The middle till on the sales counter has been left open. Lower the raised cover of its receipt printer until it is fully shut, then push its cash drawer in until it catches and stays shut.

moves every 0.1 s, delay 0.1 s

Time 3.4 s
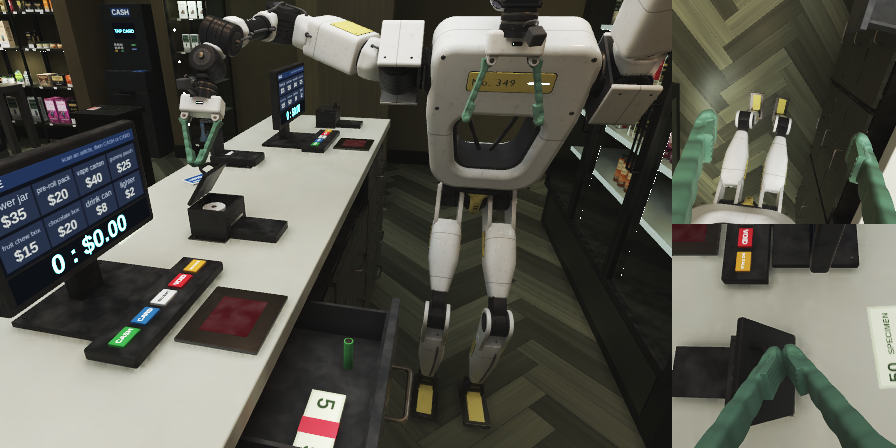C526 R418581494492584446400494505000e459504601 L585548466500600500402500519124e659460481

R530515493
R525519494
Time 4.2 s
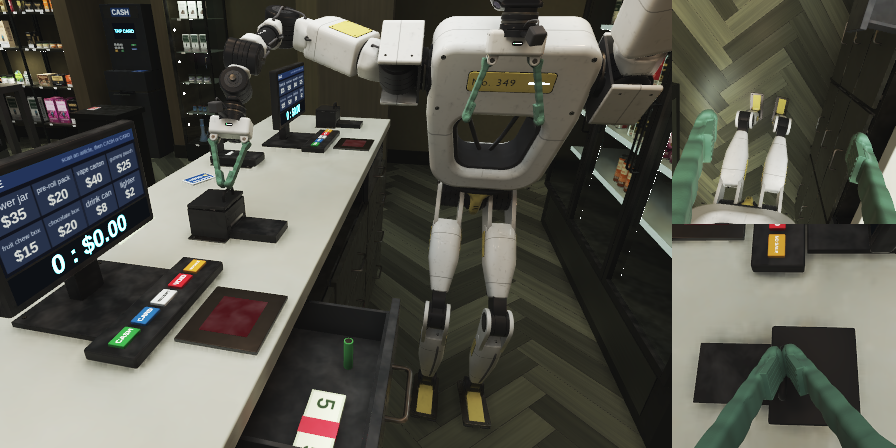C526 R434592490492583445400494505000e459506602 L585547466500600500402500519124e659460481

R502524500
R501526500
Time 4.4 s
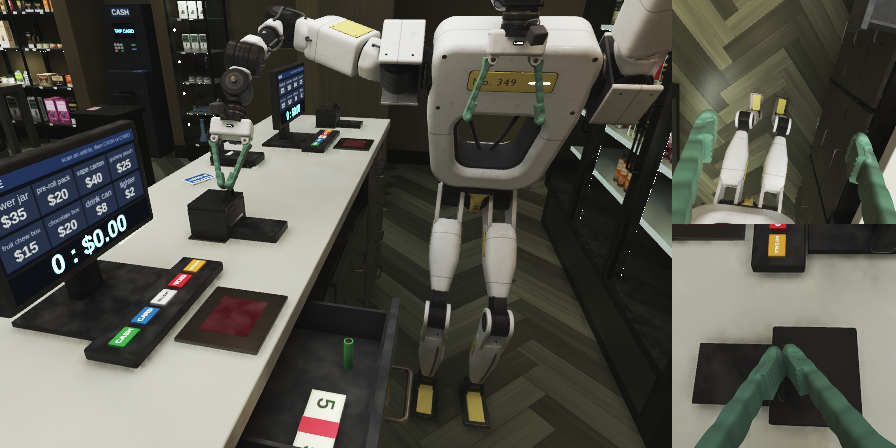C526 R434593490492582444400494505000e459507602 L586547466500600500402500519124e659460481

R501527500
R501528500
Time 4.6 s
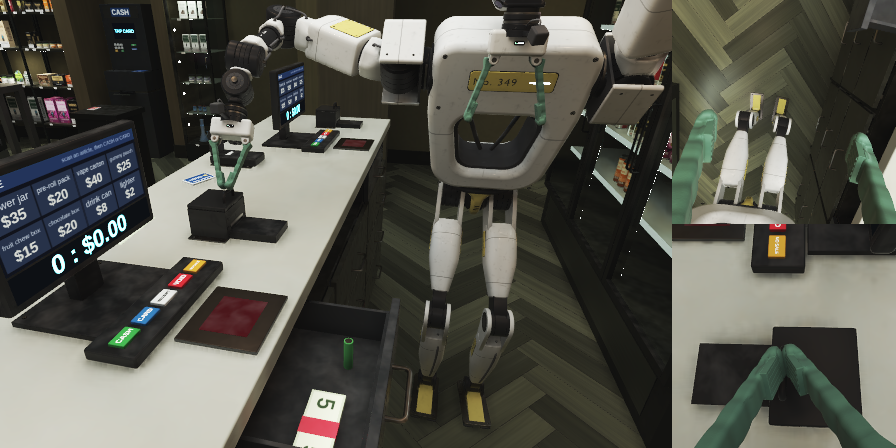C526 R434593490492582444400493505000e459507602 L586547466500600500402500519124e659460481

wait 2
R504508496501499498500
R509492491498498498500
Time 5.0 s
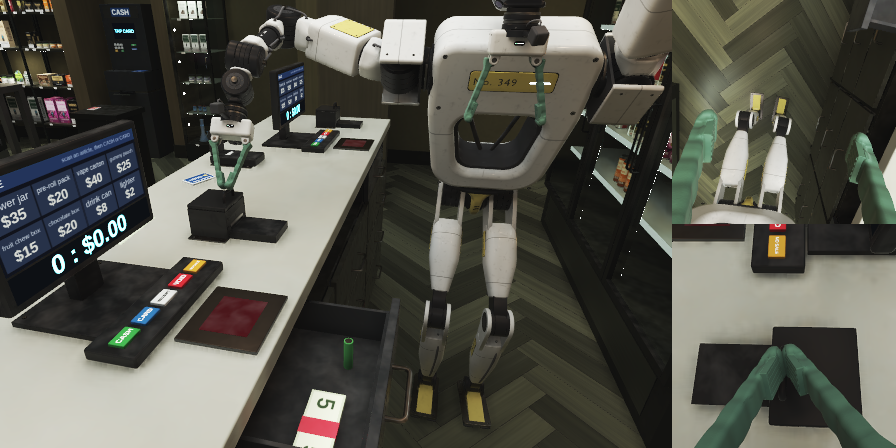C526 R434593490492582444400494505000e459507602 L586548466500600500402500519124e659460481

R518489479495496499500
R523491472492496501500
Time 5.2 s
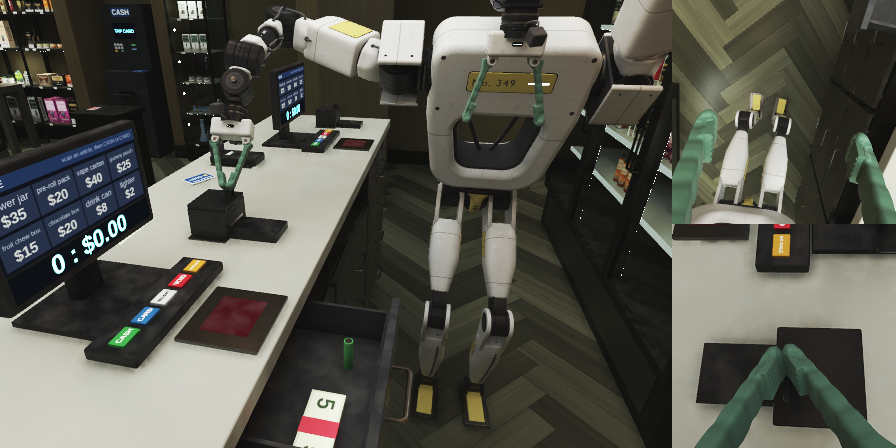C526 R436593489494582443400496504000e459507602 L585548466500600500402500519124e659460481

R532501467492496501500
R535508463492497501500
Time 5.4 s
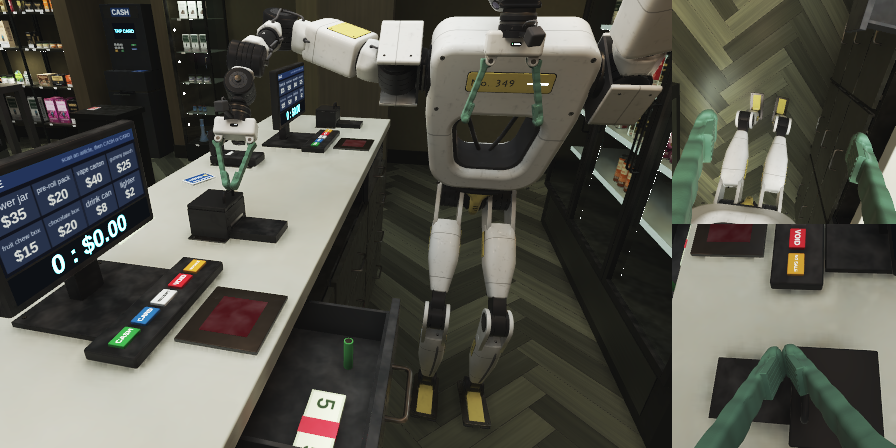C526 R440591483496579439400495501000e458508601 L585548466500600500402500519124e659460481

R535513461492497501500
R536515461493497502500
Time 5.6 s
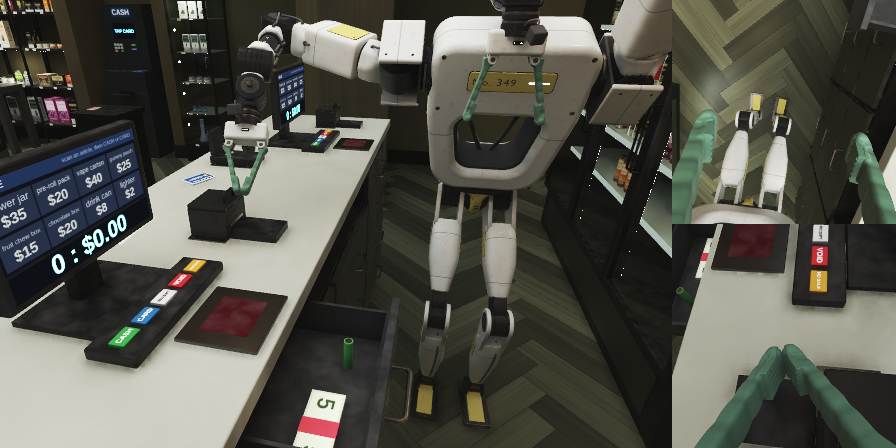C526 R448592475496575434400494499000e456512598 L586547466500600500402500519124e659460481

R538514463493498502500
R540512464493499502500
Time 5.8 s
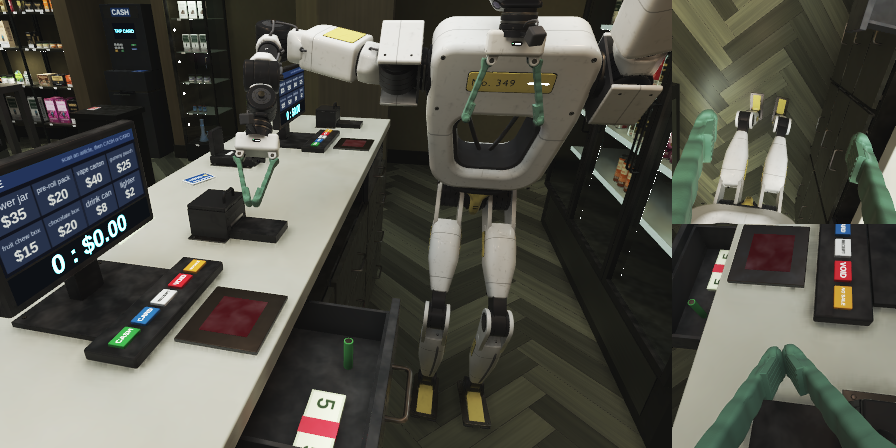C526 R456595466497572430400493497000e453517592 L585548466500600500402500519124e659460481

R539512466494499503500
R539513465495499503500
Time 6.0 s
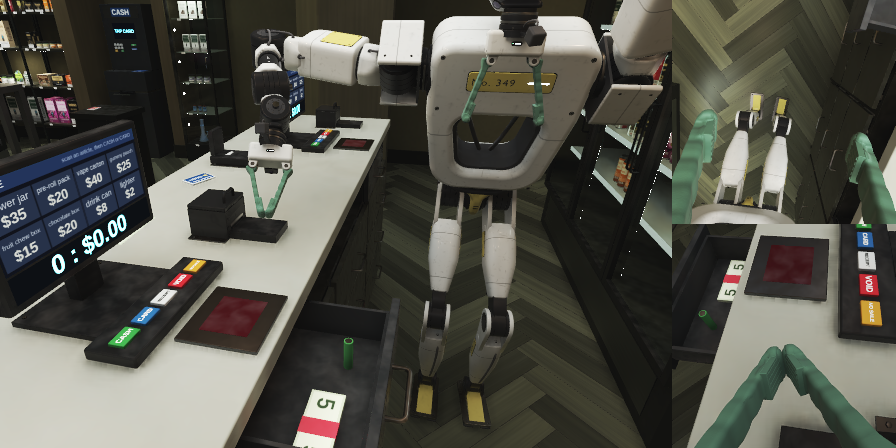C526 R465598458497568427400491496000e450523586 L585548466500600500402500519124e659460481

R540514466496500503500
R541513466496501504500
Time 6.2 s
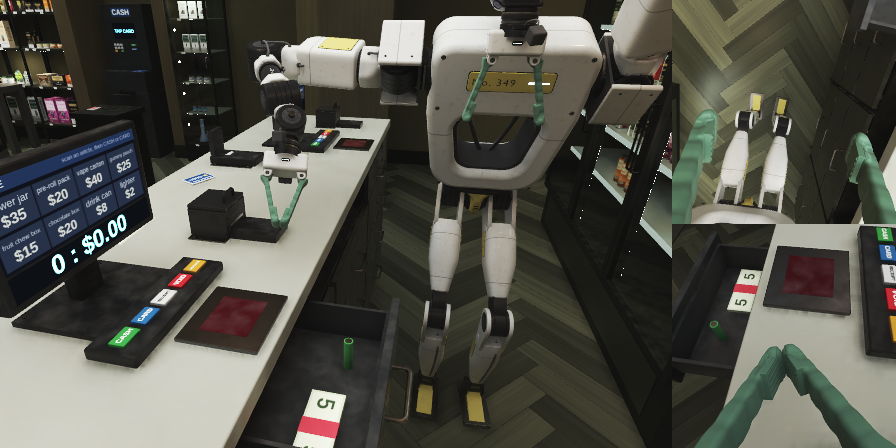C526 R473601451496565424401489496000e448531578 L585547466500600500402500519124e659460481

R541512468496501504500e503541453
R542512469497501504500e506539451
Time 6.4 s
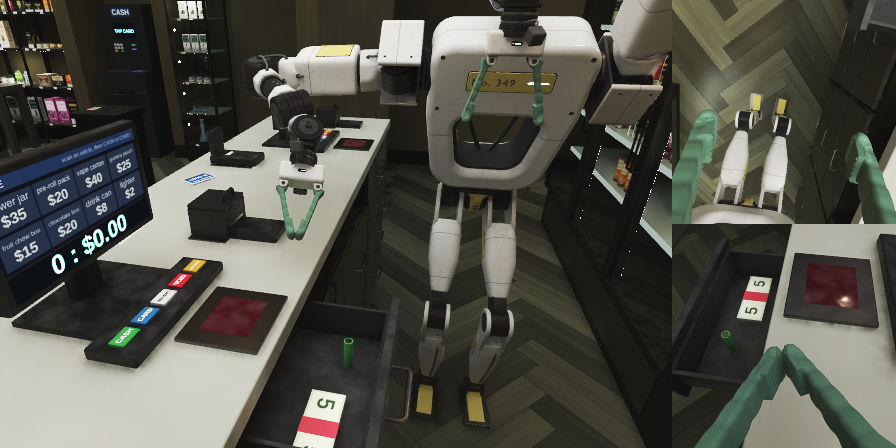C526 R482604443494563422401486497000e448540568 L585548466500600500402500519124e659460481

R543511469497502505500e511540447
R544513470497503505500
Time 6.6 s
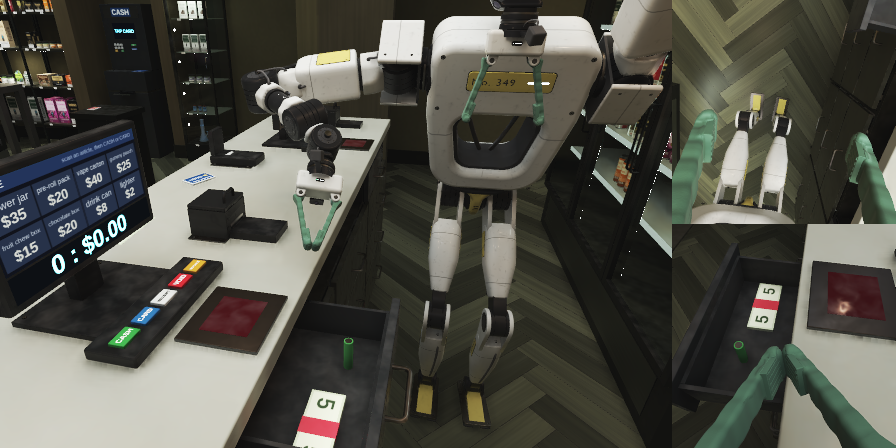C526 R491606437491561421401483498000e449549558 L585547466500600500402500519124e659460481

R543514472498503505500
R543514473498504506500
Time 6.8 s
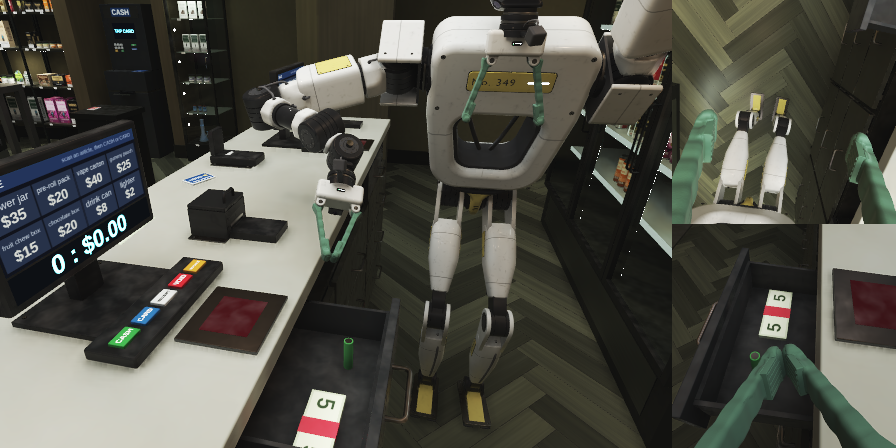C526 R501609430487558420402479500000e453558546 L585548466500600500402500519124e659460481

R544515474498505507500
R545517476499505507500e539532447
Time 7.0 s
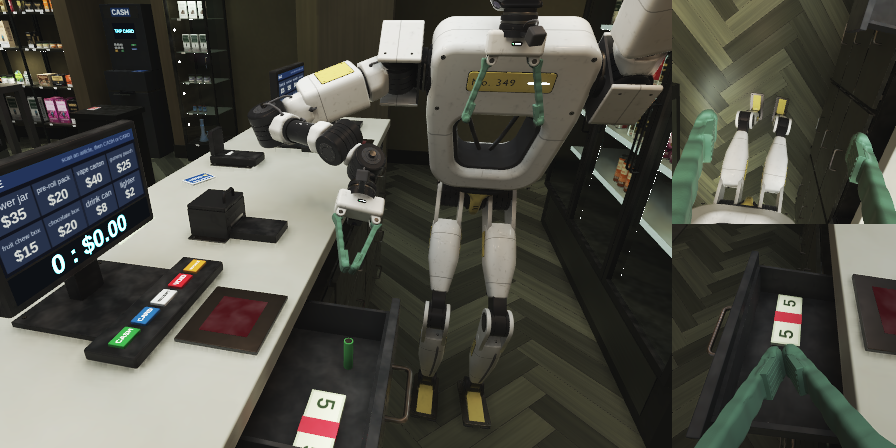C526 R510612424483557419403475503000e459567534 L585548466500600500402500519124e659460481

R544520478500506507500e540521447
R542523480500507508500e543514447
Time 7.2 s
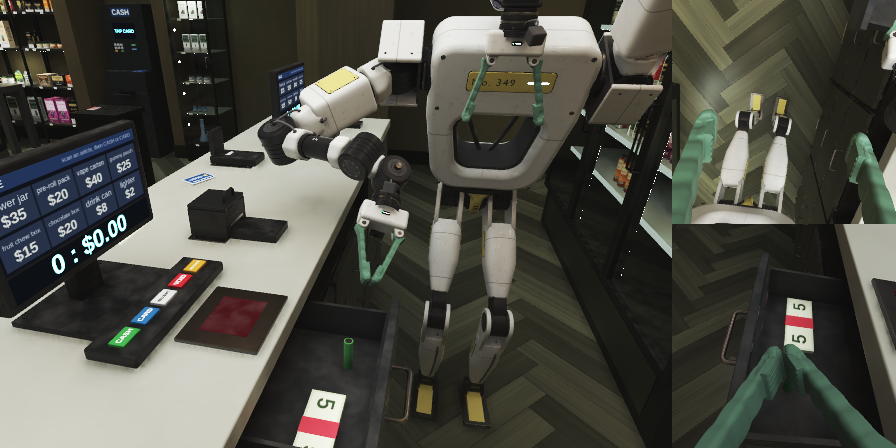C526 R520616419477555420405470507000e467574523 L585548466500600500402500519124e659460481

R538530483500508509500e546510450
R533536486500509509500e548510456
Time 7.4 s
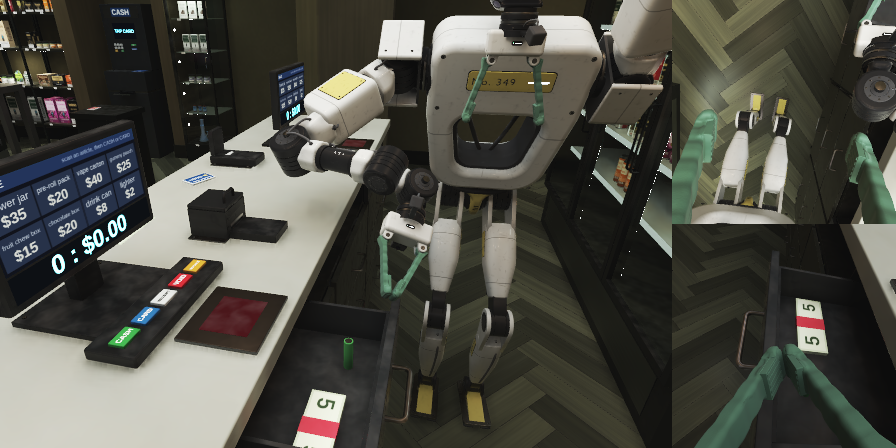C526 R529621415470553421407465512000e477577512 L585547466500600500402500519124e659460481

R523540491501509509500e547510465
R513541495502509509500
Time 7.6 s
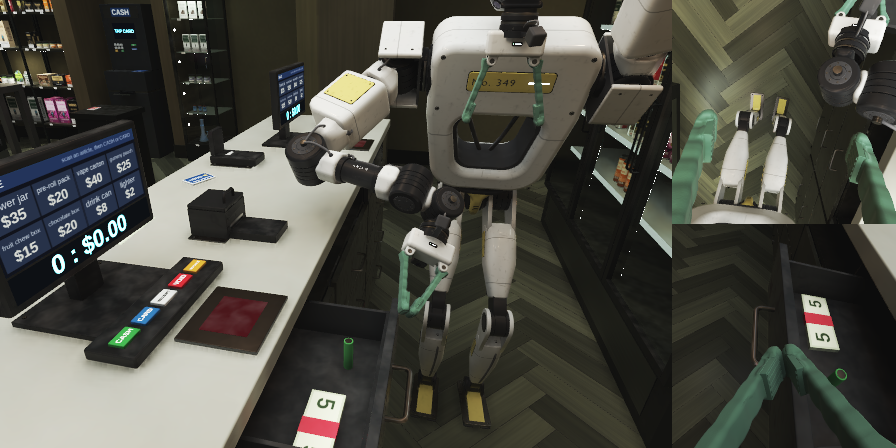C526 R537628411461551423411458518000e488579502 L585548466500600500402500519124e659460481

R502533498502509508500
R494524501502507507500
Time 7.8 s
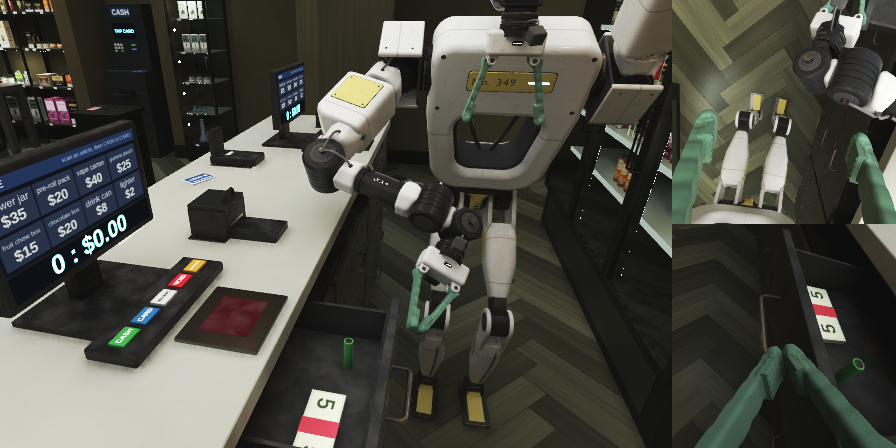C526 R540637410452548427416452524000e497581496 L585547466500600500402500519124e659460481

R488512503501505504500
R485504504501503502500
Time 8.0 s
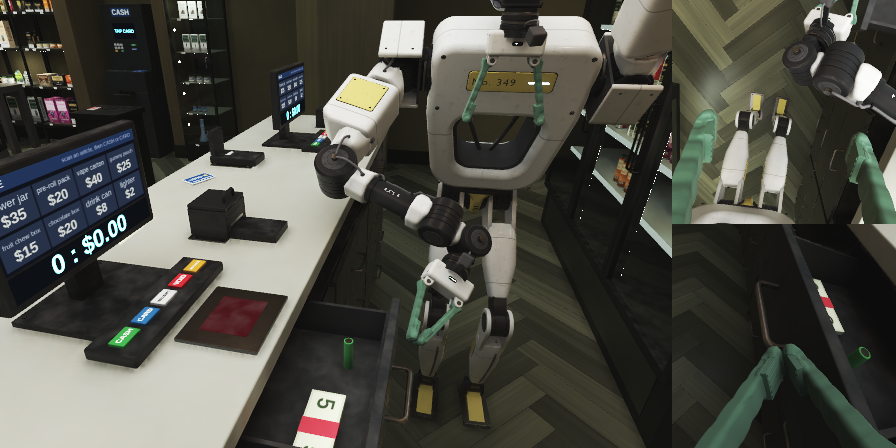C526 R539643410445546430420447528000e503584494 L585548466500600500402500519124e659460481

R484501504
R483500504501501501500
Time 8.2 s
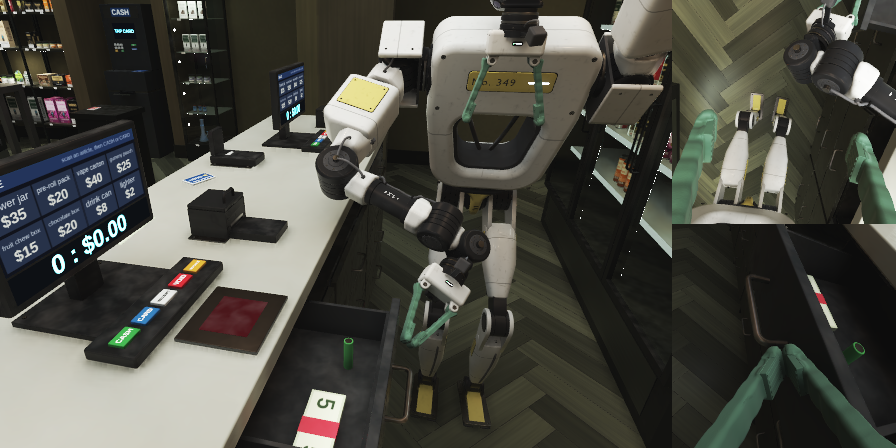C526 R536643411442545432422445530000e502584495 L585548466500600500402500519124e659460481

R475500505501502502500
R466500507501503503500
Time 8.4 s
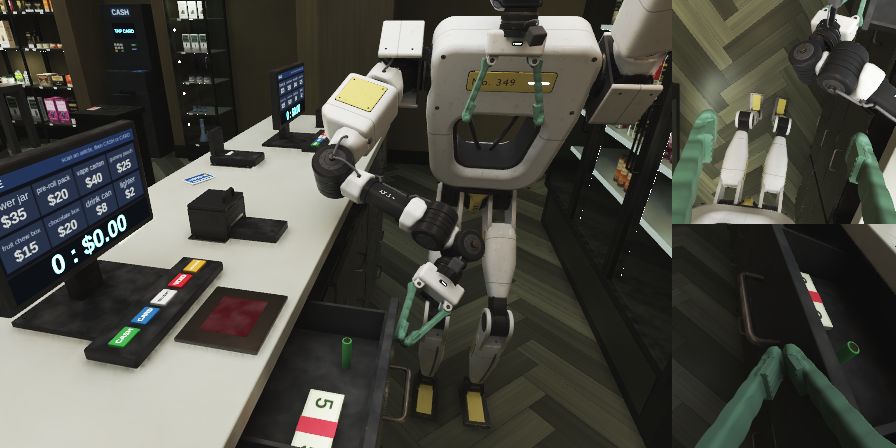C526 R532644411442545433422445530000e500584496 L585548466500600500402500519124e659460481

R459500509501504503500
R456500510501504503500
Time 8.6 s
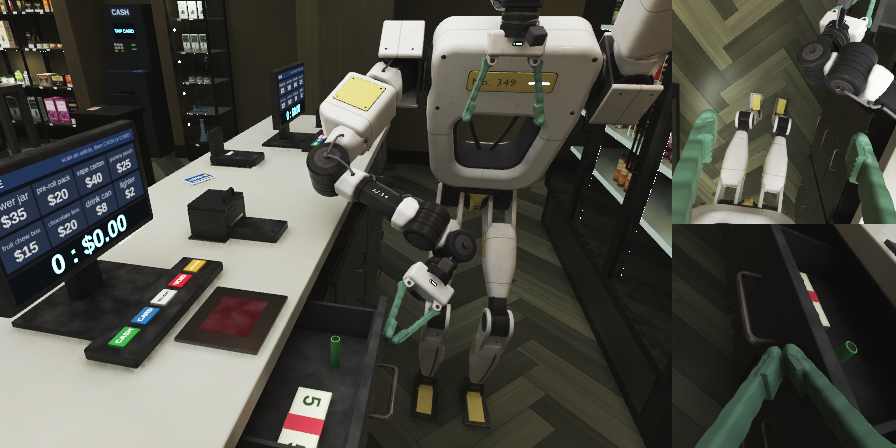C526 R526644413439545434424443531000e496583498 L585548466500600500402500519124e659460481

R454500511501504504500
R455500511501504504500
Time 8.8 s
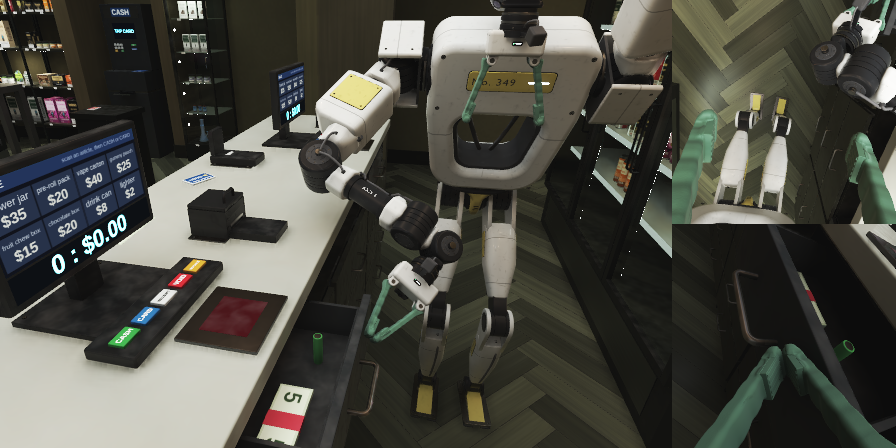C526 R516644415436544437426441533000e491582501 L585548466500600500402500519124e659460481

R456500510501505504500
R458500509501504503500
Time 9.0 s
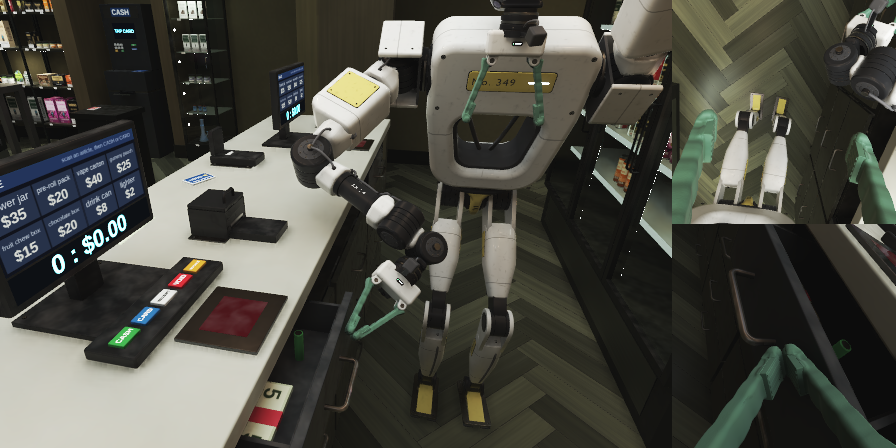C526 R506644417433542439429439535000e486579503 L585548466500600500402500519124e659460481

R465500508501503503500
R473500506501503502500
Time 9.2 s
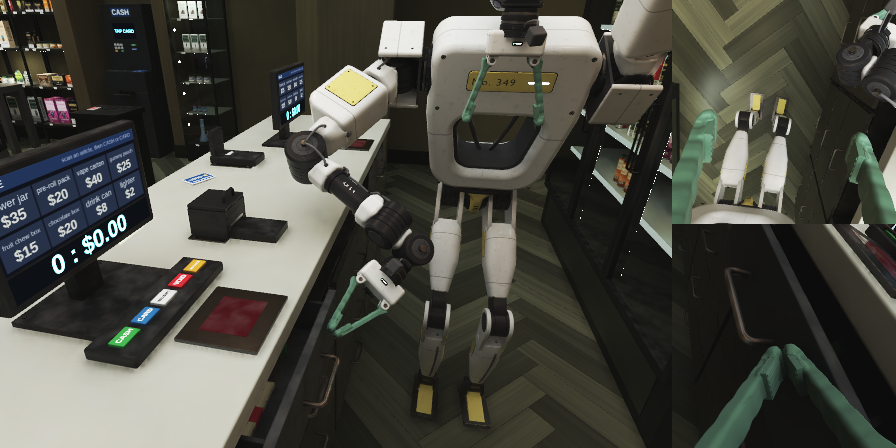C526 R497644419430541441432437537000e482577506 L585548466500600500402500519124e659460481

R481500504501502502500
R485500503
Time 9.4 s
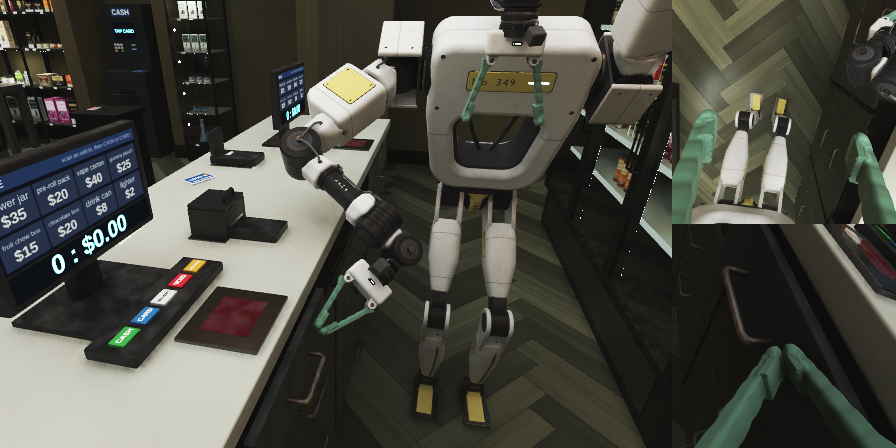C526 R491644420428540443434435537000e480576507 L585548466500600500402500519124e659460481

R487500503
R487500503500501500500
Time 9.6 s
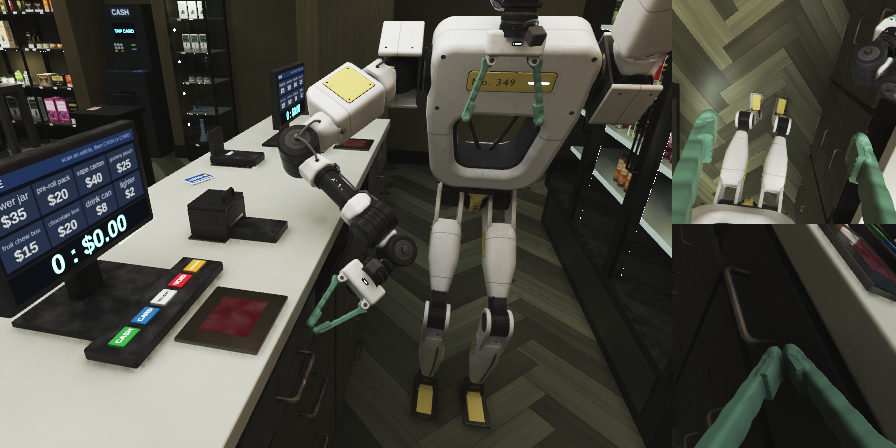C526 R488644421428540443435434538000e478575508 L585548466500600500402500519124e659460481

R488500503
hold
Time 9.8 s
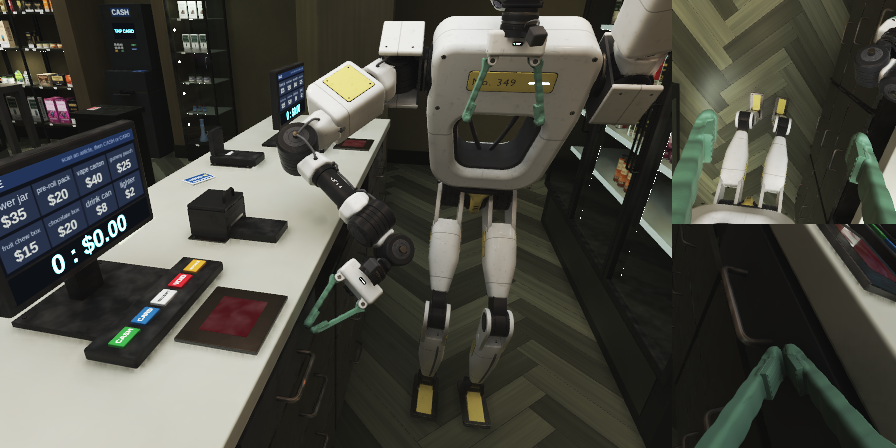C526 R487644421428540443434435537000e477574508 L586548466500600500402500519124e659460481

hold
hold
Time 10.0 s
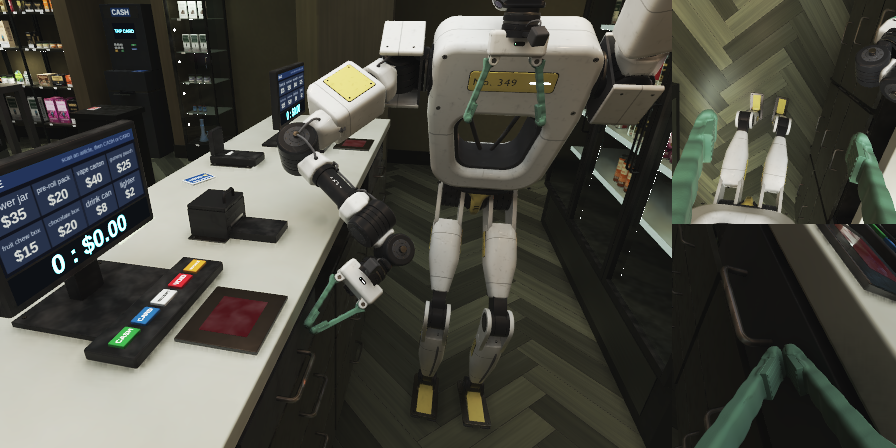C526 R487644421428540443434435538000e477574509 L586548465500600500402500519124e659460481

R503499502
R520498501500501501540
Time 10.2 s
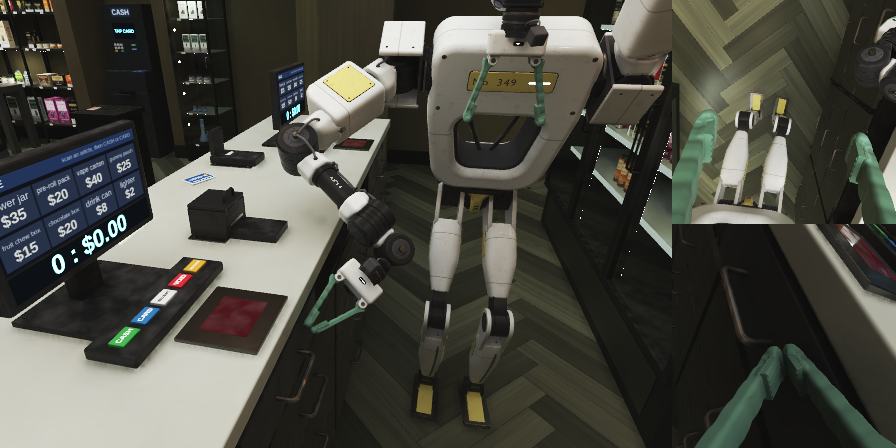C526 R487644421428540443434435538000e477574509 L586548465500600500402500519124e659460481

R541497498500500500540
R550496497500500500540
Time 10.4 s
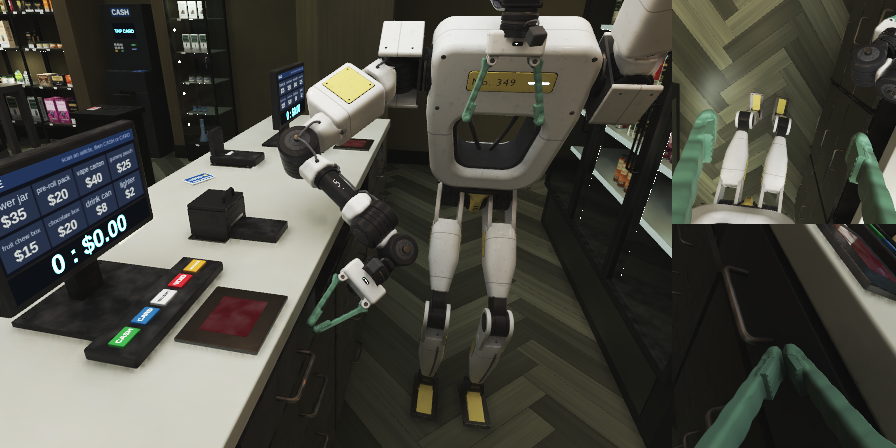C526 R490643422427540444435434538000e479577508 L585548466500600500402500519124e659460481

R550496496500500501540
R543497496500500501540
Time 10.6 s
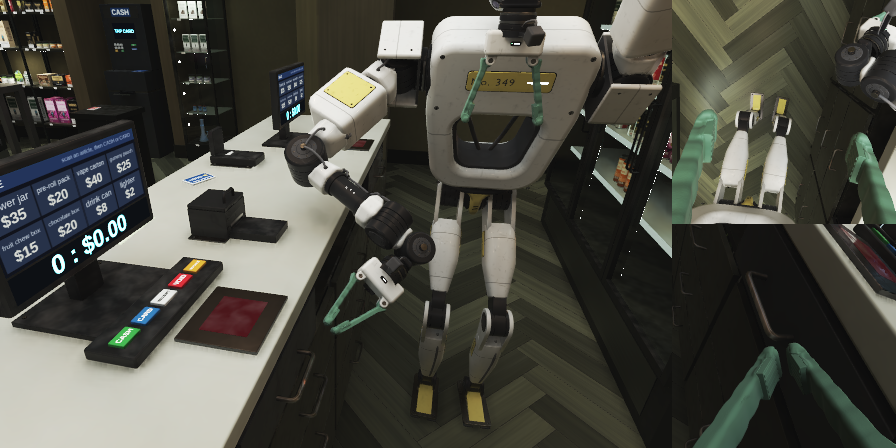C526 R501642421427540444435435538013e485582506 L585548466500600500402500519124e659460481

R532498498500500500540
R522498499500500500540
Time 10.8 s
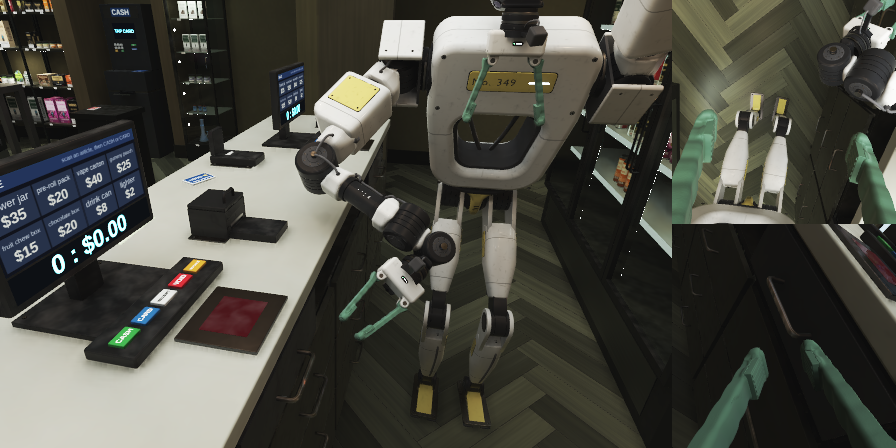C526 R511642420427539444435434538041e491585504 L585548466500600500402500519124e659460481

R512499499500500500540e510507498
R504500499500500500540
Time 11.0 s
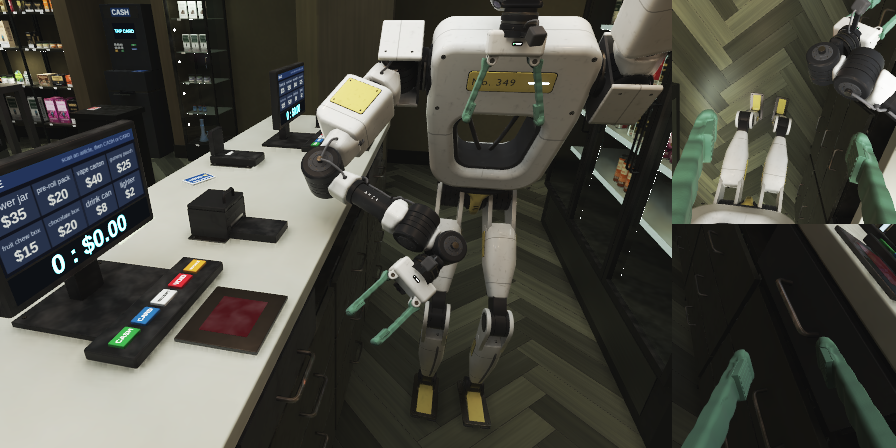C526 R516641420427540444435434538070e495587502 L585548466500600500402500519124e659460481

R500500500500500500540
hold
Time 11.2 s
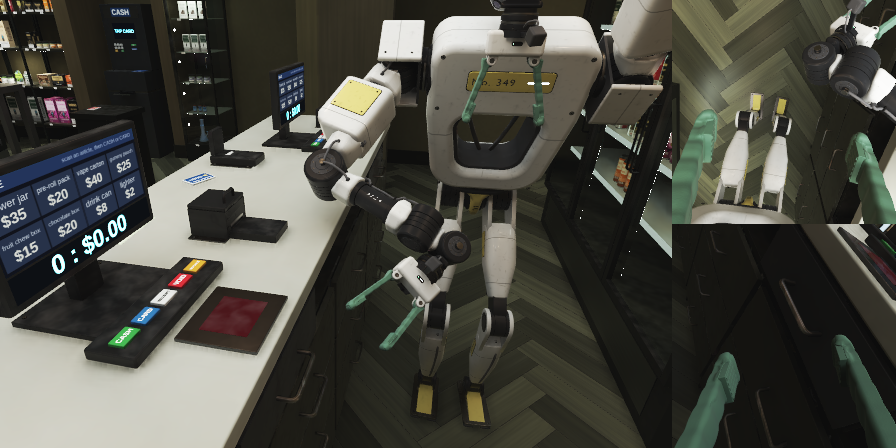C526 R517641420427540444435434538099e496588502 L585548466500600500402500519124e659460481

hold
R500500500
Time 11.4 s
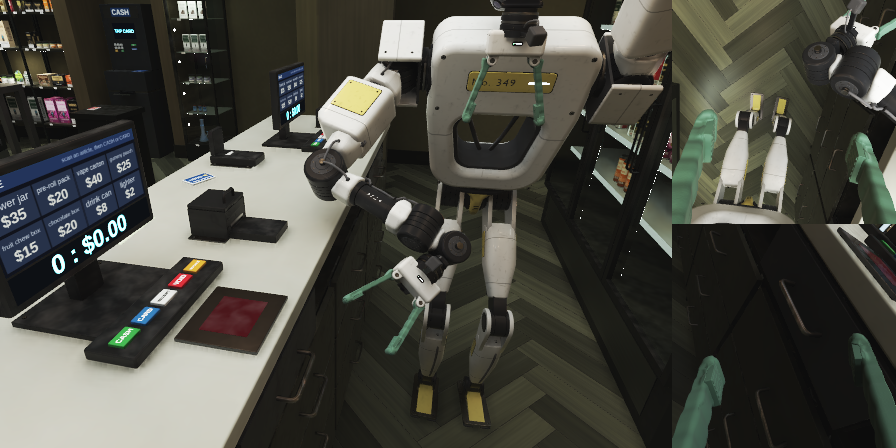C526 R517641420427540444435434538124e496588502 L585548466500600500402500519124e659460481

hold
hold
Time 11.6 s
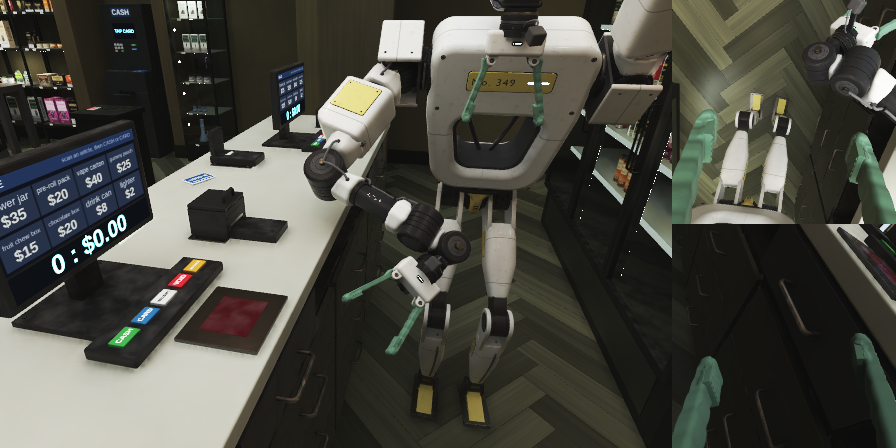C526 R517641420427540444435434538124e496588502 L585548466500600500402500519124e659460481

hold
hold
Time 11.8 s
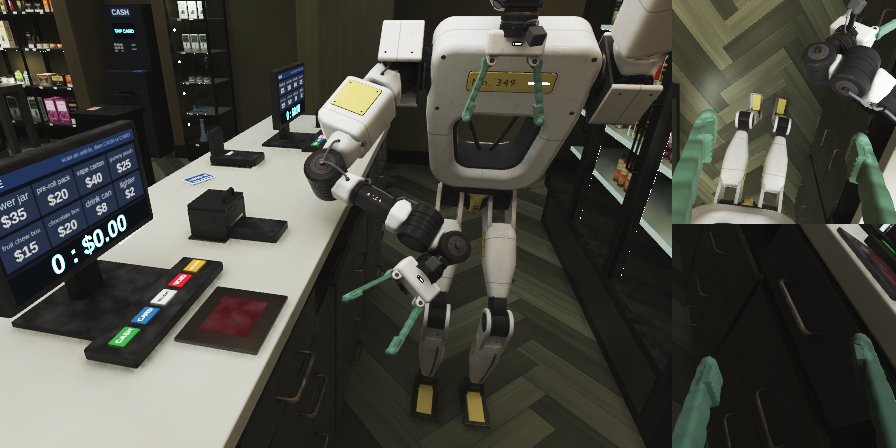C526 R517641420427540444435434538124e496588502 L585548466500600500402500519124e659460481

hold
hold
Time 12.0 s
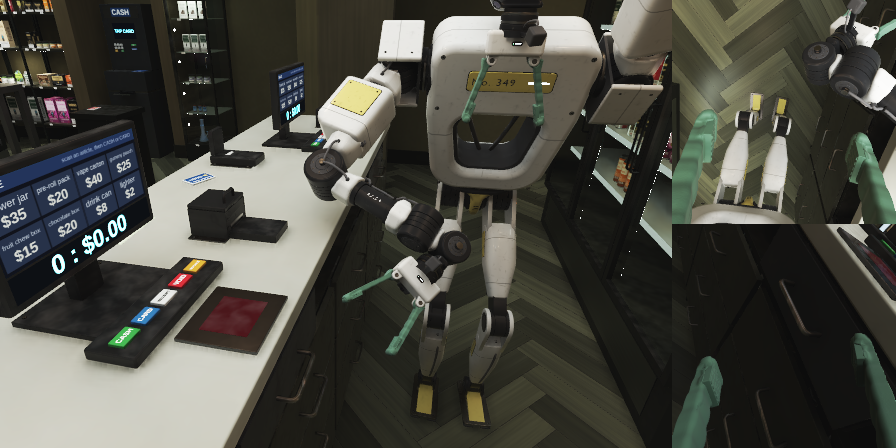C526 R517641420427540444435434538124e496588502 L585548466500600500402500519124e659460481

hold
hold
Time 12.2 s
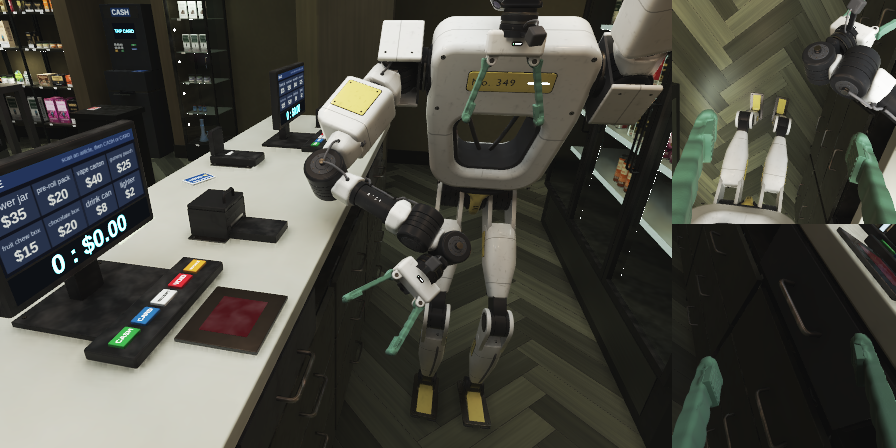C526 R517641420427540444435434538124e496588502 L585548466500600500402500519124e659460481

done
